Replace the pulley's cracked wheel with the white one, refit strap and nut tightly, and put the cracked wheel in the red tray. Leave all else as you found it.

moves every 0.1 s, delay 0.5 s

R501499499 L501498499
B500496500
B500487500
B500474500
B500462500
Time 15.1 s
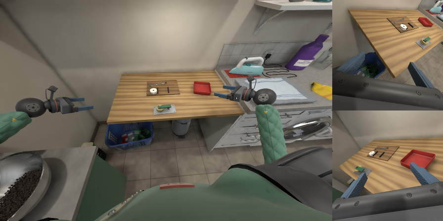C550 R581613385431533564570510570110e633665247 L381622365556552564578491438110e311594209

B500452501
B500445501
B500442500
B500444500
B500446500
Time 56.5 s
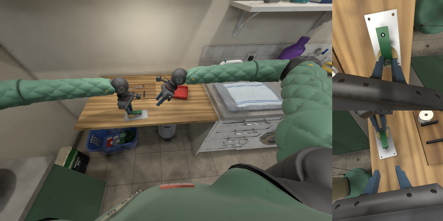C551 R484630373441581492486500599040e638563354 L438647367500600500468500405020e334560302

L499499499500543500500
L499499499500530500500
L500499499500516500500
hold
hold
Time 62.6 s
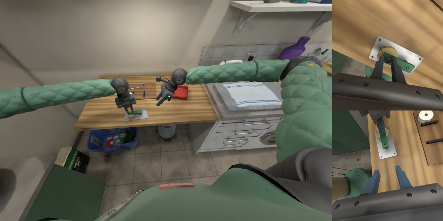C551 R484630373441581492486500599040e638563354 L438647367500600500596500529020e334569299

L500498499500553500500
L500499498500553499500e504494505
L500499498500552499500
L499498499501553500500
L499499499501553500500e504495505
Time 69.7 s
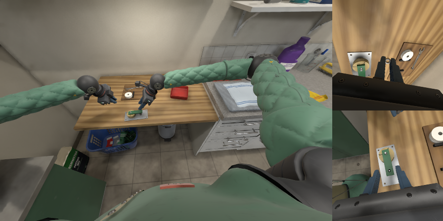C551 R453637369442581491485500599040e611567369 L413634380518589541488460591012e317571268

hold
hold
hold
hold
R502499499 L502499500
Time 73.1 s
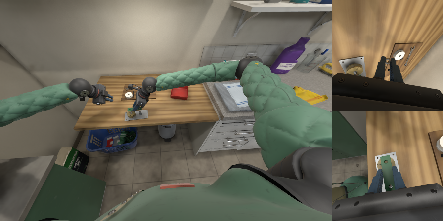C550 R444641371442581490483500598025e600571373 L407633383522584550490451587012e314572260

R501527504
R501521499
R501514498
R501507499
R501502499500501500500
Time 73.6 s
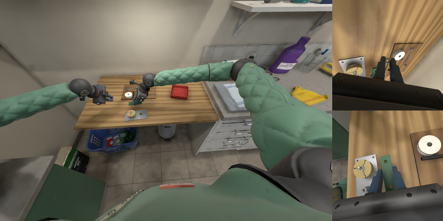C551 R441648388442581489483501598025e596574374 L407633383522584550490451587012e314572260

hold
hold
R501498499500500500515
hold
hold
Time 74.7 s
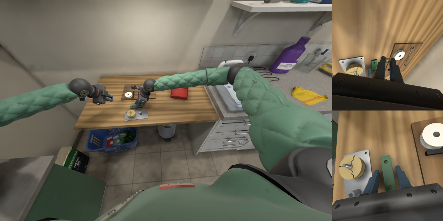C551 R441656388442581490483500599040e594580373 L407633383522584550490451587012e314572260

R500473483500510500500
R499489475500514500500
R498498472500516500500
R499499472501516500500
R499500472500516500500
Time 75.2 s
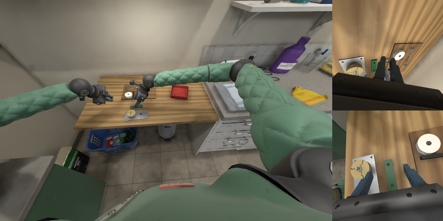C551 R441645387442581491485500599078e596575374 L407633383522584550490451587012e314572260

R500499474500515500500
R500499479500512500500
R500498486500508500500e493508501
R501499492500504500500e495503501
hold
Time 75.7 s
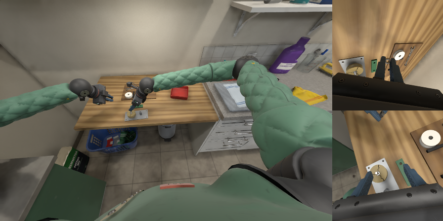C551 R440641376442581505509500600078e597572374 L407633383522584550490451587012e314573260

hold
hold
R495512501
R491525502
R493529501e488520499
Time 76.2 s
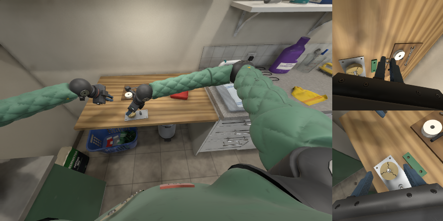C550 R440641367444581516528500596078e595577374 L407633383522584550490451587012e314573260

R498524500500500501500e494515498
R501514500
hold
hold
R501498499500500500460
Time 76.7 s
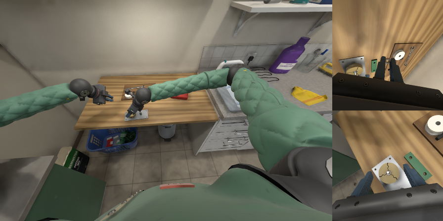C550 R437648367444581516527500596078e592581374 L407633383522584550490451587012e314573260

R501499499500500500460
R501499499500500500460
hold
R501498499500500500460
R501498499500500500490
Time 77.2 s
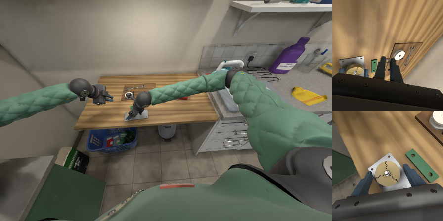C550 R437654368443581516528500596078e591585373 L407633383522584550490451587012e314572260

R501498499500500500490
R501498499500500500490
hold
hold
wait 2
R501491499
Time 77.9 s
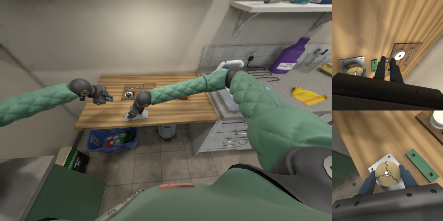C551 R437653368443581516528501596057e591585373 L408633383522584550490451587012e314573260

R501482499
R501474499
R503468500e500481504
R510465506501502500500e508477503
R520467512500504500500e518479499
R533479520500506500500e530487493
R544493527500508500500e538494488
R548500530500509500500e540499485
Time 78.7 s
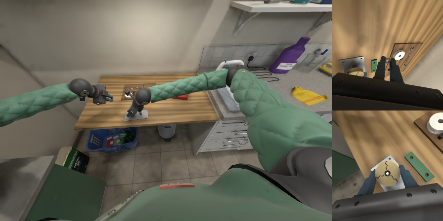C551 R437647367443581516528501596057e592582374 L407633383522584550490451587012e314572260

R549501531500509500500e541499483
R548501531500509500500e537496483
R548501530500510500500e534495483
R548501530500510500500e533497482
R548501530500509500500e530497482
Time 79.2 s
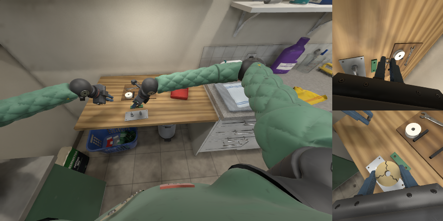C550 R450635376445581521536500593057e605572372 L408633383522584550490451587012e314573260

R549501531500509500500e530497481
R548501530500509500500e527496482
R549501531501510500500e525497482
R548500530501510500500e522498483
R548500529500509500500e519498484
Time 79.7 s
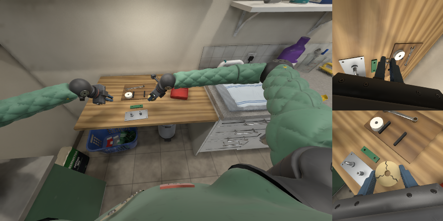C551 R475636393449581530552501586057e627570361 L407633383522584550490451587012e313572260

R548501530500509500500e518496485
R547501529500509500500
R543501527500509500500
R532505520500507499500
R520510512500504499500
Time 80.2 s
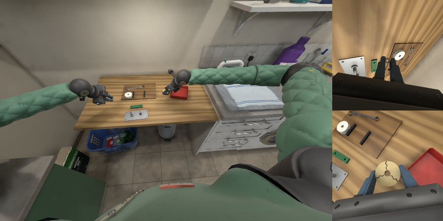C551 R501637411455581539566500575057e643568350 L407633383522584550490451587012e313572260

R508507504
R502502500
R500499498501500500500
R500498498
hold
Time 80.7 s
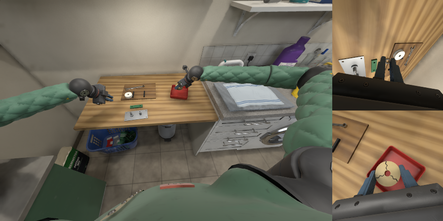C550 R523639426462581544577501564057e653566341 L407633383522584550490451587012e313572260

hold
hold
R499499499
R498499499
hold
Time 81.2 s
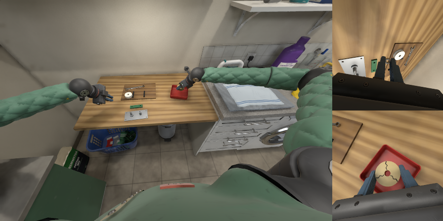C551 R526642427463581545577500563057e654567340 L407633383522584550490451587012e313572260

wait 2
R499508500
R498519501e490506509
R498525500e489509509
R499524500500500500500
R500520499
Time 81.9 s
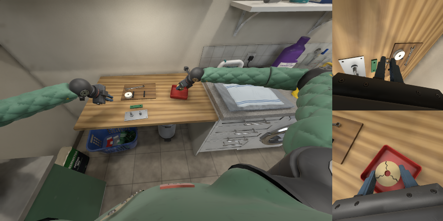C551 R525642427463581545577500563057e653567341 L407633383522584550490451587012e313572260

R500513499
R501505498
R501500498
hold
hold
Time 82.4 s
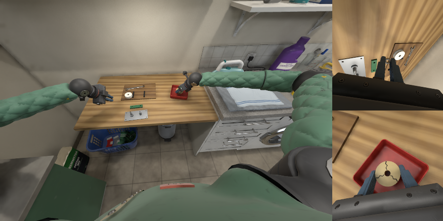C551 R525652428463581545577500563057e651571342 L407633383522584550490451587012e313573260

R500499499500500500513
hold
hold
R500498499
R500497499
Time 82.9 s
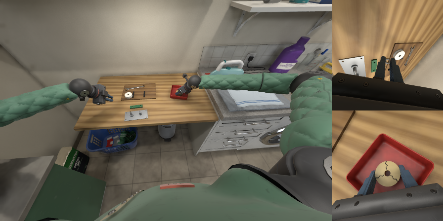C550 R525656428463581545577500563057e650573343 L407633383522584550490451587012e313573260

R500492499
R500485499
R500476499
R498470498500500500508
R490464498500498500500e494487508
R480463497500496500500e489486513
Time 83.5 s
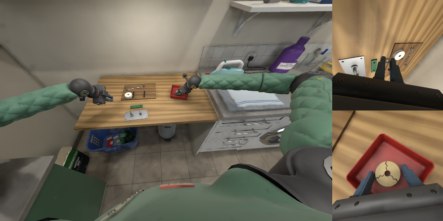C550 R525656428463581545577500563070e650573343 L407633383522584550490451587012e313573260

R464477496500493500500e479494521
R451492494500490500500e468504528
R445500494500488500500e464506530
R445501493501488501500e460507530
R446500493501488501500e460507528
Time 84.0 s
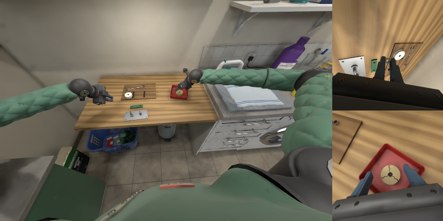C550 R524645427462581545577500563078e651568342 L407633383522584550490451587012e313573260

R445499492500488501500e458504528
R446499493500488501500
R445500493501488501500
R447500494501489501500e455506523
R446500493501488501500e453505522
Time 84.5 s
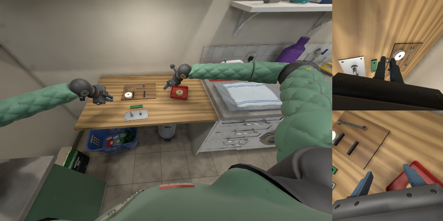C551 R499638425454581538564500577078e638567354 L407633383522584550490451587012e313573260

R447499493501488501500e452506520
R447499493500489501500e451507518
R448499493500489501500e450508516
R448500493501488501500e449509514
R449500493501488501500
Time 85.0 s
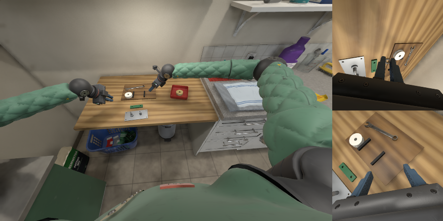C551 R469638421446580527545501589078e617569367 L407633383522584550490451587012e313572260

R452501493500489501500
R466506495500493500500
R483512497501496500500
R495508498
hold
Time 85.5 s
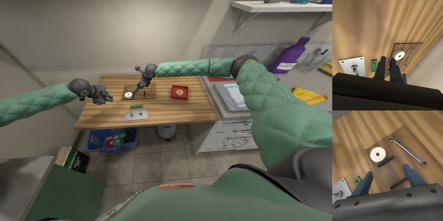C551 R440639418441579515525500597078e593571375 L407633383522584550490451587012e314572260

hold
R501498499
hold
hold
hold
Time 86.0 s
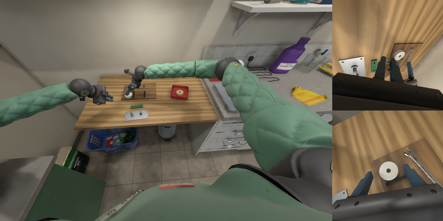C551 R425644416439579508512500599078e579575378 L408633383522584550490451587012e314572260

R503498499
hold
hold
hold
R494509500
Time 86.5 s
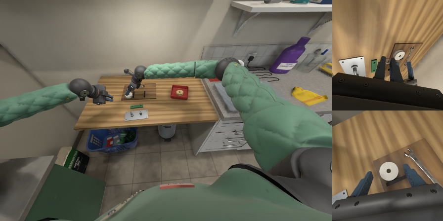C551 R424643416439579508513500599078e578575378 L408633383522584550490451587012e314572260

R489520500
R491526499
R498522499
R502513499
R502503499
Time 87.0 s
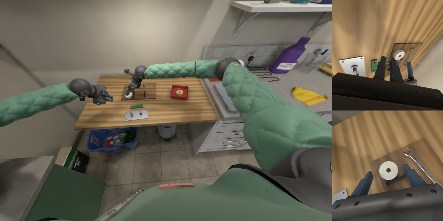C551 R425643416439579508513500599078e578575378 L408633383522584550490451587012e314572260

L502498499
R501497499500500500460
R501498499500500500460e494503500
R501498499500500501460e492502501
R501499499500500501460e494503500
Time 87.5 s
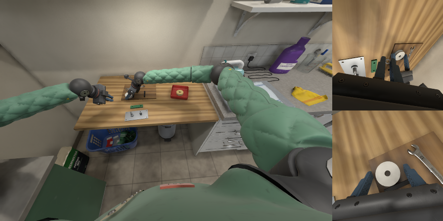C551 R421654416439579508513500599078e574582377 L408633383522584550490451587012e314572260

R501498499500500500490e492505500
R501498499500500500490
R501498499500500500490
hold
hold
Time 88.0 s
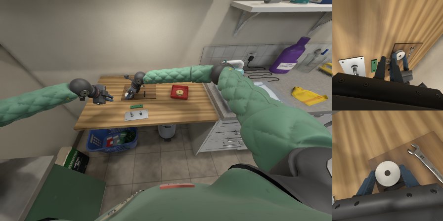C551 R421654416439579508513500599057e574581377 L408633383522584550490451587012e314572260

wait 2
R501489499
R501478499
R502465498
R503459493
R508468478500502500500
R513481463500504500500e513488500
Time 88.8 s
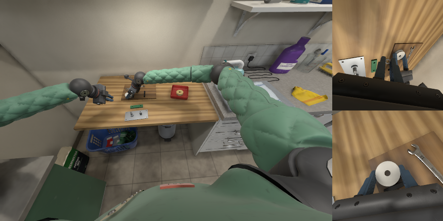C551 R421654416439579508513500599056e574581377 L408633383522584550490451587012e314572260

R515492454500504500500
R516497453500503500500
R516499452499504500500
R516499452499504500500
R515499452500504500500e511509496
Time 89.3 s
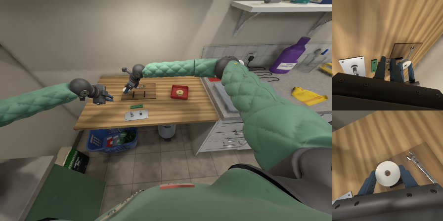C551 R423639412439579509514500599056e578573378 L408633383522584550490451587012e314572260

R516500452500504500500e510509496
R514502457500504500500e507509497
R512505465500503500500e505514496
R508511477e501514497
R504514489
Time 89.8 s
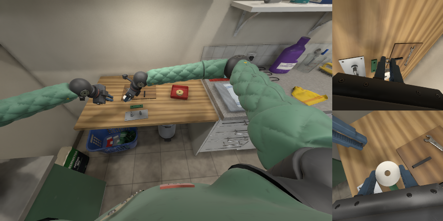C551 R431637388440579513522500598056e589572376 L408633383522584550490451587012e314572260

R502509496
R501502499
hold
hold
R501499498
